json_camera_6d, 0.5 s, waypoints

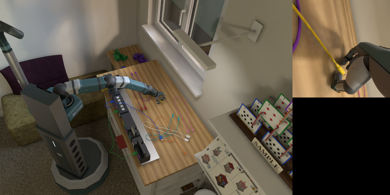R 138 42 2066, 27 83 49, 66 -53 54, 14, tips 17 27 106, 17 67 107, 6 44 74. Base. Camera 2351, 4 -66 -75
{"arm": {"position": [0.138, 0.042, 2.066], "rotation": [-0.705, -0.177, 0.687, 0.655, -0.533, 0.536], "gripper": 0.014, "thumb": [0.017, 0.027, 0.106], "index": [0.017, 0.067, 0.107], "middle": [0.006, 0.044, 0.074]}, "base": [0.000, 0.000, 0.000]}

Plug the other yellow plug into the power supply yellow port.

{"arm": {"position": [0.139, 0.042, 2.066], "rotation": [-0.706, -0.177, 0.686, 0.654, -0.533, 0.536], "gripper": 0.005, "thumb": [0.017, 0.032, 0.106], "index": [0.018, 0.059, 0.107], "middle": [0.006, 0.044, 0.074]}, "base": [0.000, 0.000, 0.000]}
